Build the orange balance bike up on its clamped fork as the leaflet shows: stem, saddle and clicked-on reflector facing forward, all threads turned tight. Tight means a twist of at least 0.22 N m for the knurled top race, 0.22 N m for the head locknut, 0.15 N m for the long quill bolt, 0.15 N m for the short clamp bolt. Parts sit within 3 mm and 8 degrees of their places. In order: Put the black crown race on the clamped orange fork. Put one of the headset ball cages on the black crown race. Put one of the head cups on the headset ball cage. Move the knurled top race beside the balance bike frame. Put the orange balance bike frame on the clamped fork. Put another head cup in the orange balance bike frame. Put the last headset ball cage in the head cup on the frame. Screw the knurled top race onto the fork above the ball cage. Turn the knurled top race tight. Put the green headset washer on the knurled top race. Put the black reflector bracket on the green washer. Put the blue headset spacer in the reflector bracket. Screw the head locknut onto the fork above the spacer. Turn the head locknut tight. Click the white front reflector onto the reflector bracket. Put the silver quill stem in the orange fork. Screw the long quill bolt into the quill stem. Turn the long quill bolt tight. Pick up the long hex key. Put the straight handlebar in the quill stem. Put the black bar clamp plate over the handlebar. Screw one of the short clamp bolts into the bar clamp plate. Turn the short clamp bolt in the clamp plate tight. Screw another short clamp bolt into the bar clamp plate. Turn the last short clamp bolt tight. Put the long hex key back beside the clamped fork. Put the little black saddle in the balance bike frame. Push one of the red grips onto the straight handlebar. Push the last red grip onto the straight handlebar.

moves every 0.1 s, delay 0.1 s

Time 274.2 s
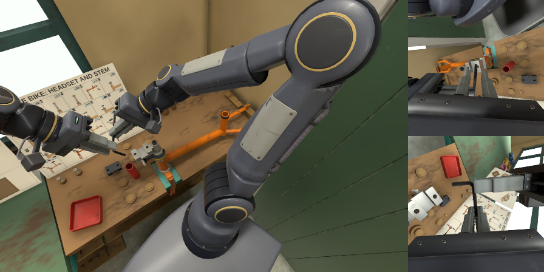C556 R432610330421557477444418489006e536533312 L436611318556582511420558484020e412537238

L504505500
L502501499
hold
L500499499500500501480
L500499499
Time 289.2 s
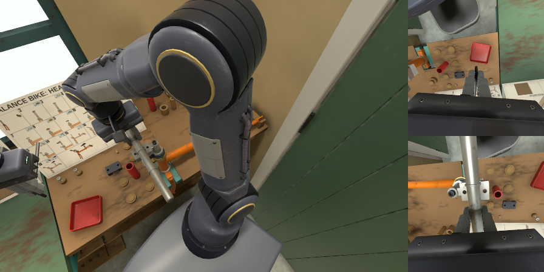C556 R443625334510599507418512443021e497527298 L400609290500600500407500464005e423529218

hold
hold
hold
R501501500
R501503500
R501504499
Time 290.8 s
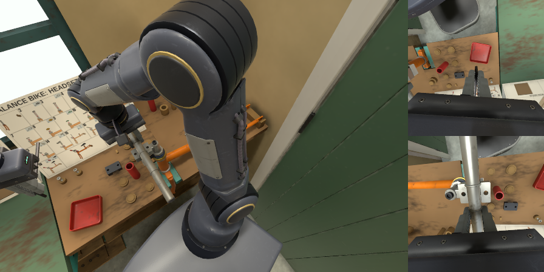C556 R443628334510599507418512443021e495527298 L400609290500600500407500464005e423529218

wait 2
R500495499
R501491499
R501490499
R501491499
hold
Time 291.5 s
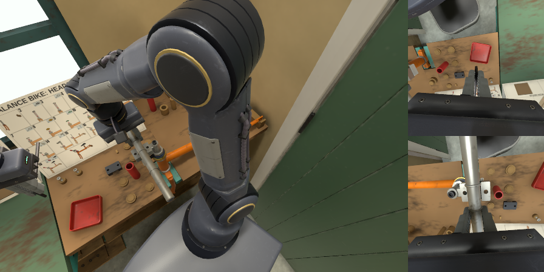C556 R443626334510599507418512443021e496527298 L400609290500600500407500464005e423529218

R501497500
hold
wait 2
R501500499500499500500
R500502499501499501500
R500504500
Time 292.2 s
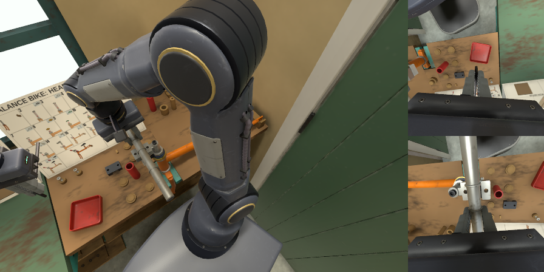C556 R443625335510599507419512443021e497527298 L400609290500600500407500464005e423529218

R501504500
R501504499
R501503499
R500503499
R501504499
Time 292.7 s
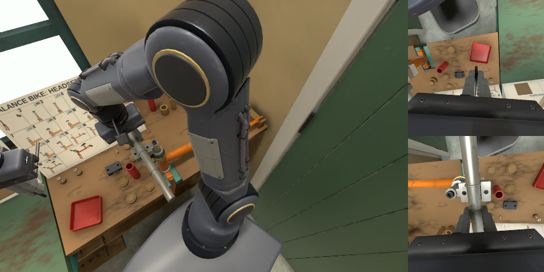C556 R443628335509599508419512443021e496527298 L400609290500600500407500464005e423529218

R501504499
R501504499
R501498499
hold
hold
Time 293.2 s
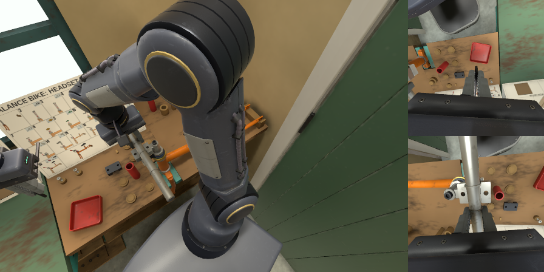C556 R443629335509599508419512443021e495527298 L400609290500600500407500464005e423529218

hold
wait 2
R501498499
R502498497
R503499497
R502501497
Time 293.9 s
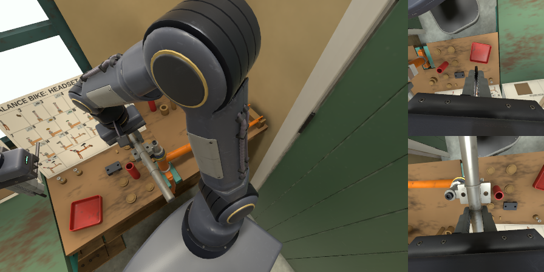C556 R444629334509599508419512443021e496527298 L400609290500600500407500464005e423529218

R501502498
R501503499
R501503499
hold
R501499499
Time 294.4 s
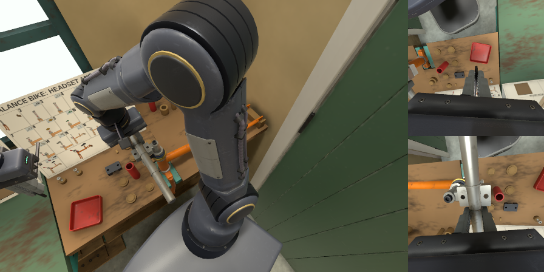C556 R444630334509599508419512443021e495527298 L400609290500600500407500464005e423529218

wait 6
R501499499500500500512
hold
hold
hold
hold
R501500499
hold
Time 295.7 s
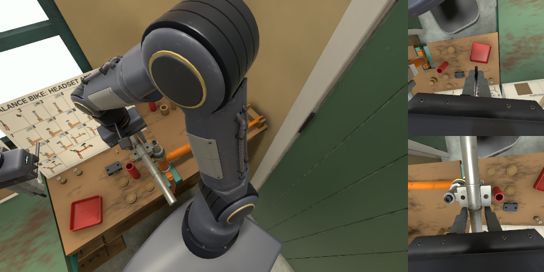C556 R444630334509599508419512443033e495527298 L400609290500600500407500464005e423529218

hold
hold
R501488499 L494494491500498500500
R499477499 L487489482500495500500
R488473500 L480492473500492500500
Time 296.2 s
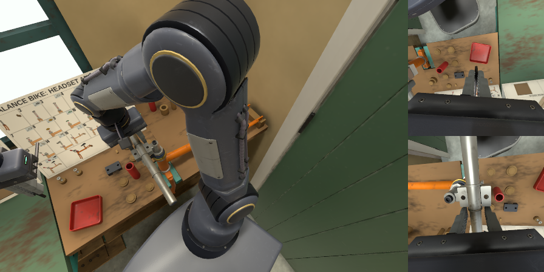C556 R444629334509599508419512443033e496527298 L399608289500600500407500463005e423529217

R476477501500501501537 L478500470500490500500
R460489501499501501500 L481506475500492500500
R451503502498501502500 L488507484500495500500
R454524502498502502500 L494505492
R465539502498502503500
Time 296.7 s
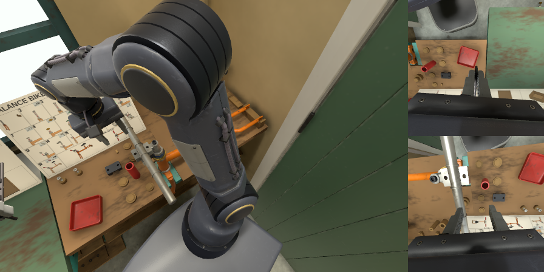C556 R428621335508599506418510444057e486529297 L390608277500600500413500451005e423529209

R469548501498502504500
R471549501498502504500
R473551501498502504500
R478552501498502503500e463527509
R486550500498501503500e468526509
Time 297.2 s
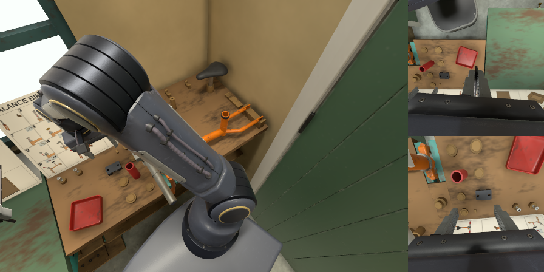C556 R412643335504600503416505446070e462541300 L389609276500600500413500451005e423529208

R493547500499501503500
R498537500
R500524500
R500512499
R501503500
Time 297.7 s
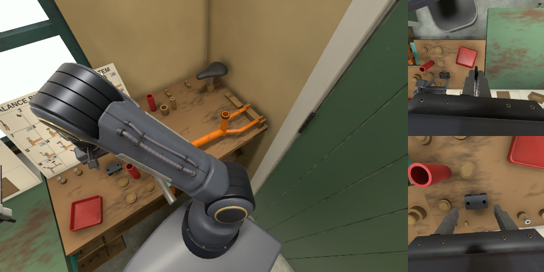C556 R406668335501600500415501448070e450552304 L389609276500600500413500451005e423529208

hold
hold
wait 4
L502499500
hold
hold
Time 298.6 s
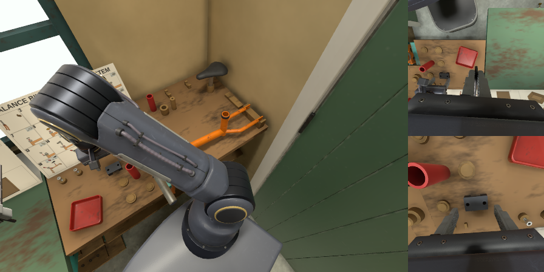C556 R406669336500600500415500448070e450552304 L389609276500600500413500451005e423529208

hold
R501506500
R501513500
R501516500
R500516499499499500500
R501515499
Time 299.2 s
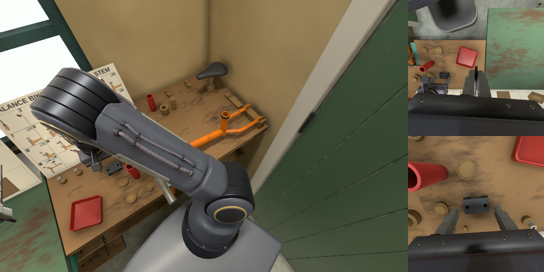C556 R406673336500600500415501448070e448555305 L389609276500600500413500451005e423529208

R501512500
R501506500
hold
hold
R501499499500500501474
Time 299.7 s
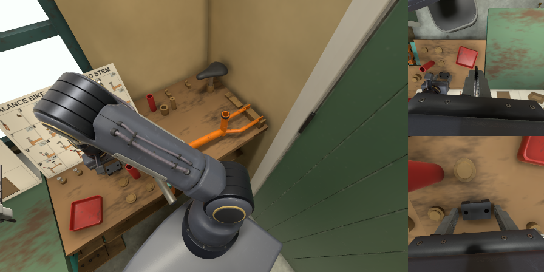C556 R406678336500600500415500447070e445558307 L390609276500600500413500451005e423529208

hold
hold
hold
hold
hold
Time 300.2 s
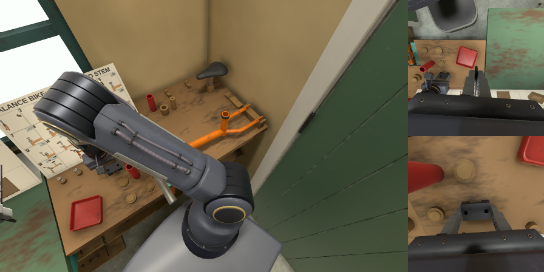C556 R406678335500600500415499447055e446558308 L389609276500600500413500451005e423529208

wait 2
R501488500
R503474500
R507459498
R512450497501499499500
R515444497
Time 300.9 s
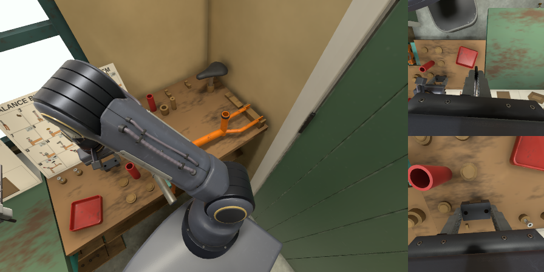C556 R408666335499600500415499447055e451551305 L390609276500600500413500451005e423529208

R517442497500499500500
R518440497
R520441496e541475490
R529445494500499499500e546477490
R538452492500498499500
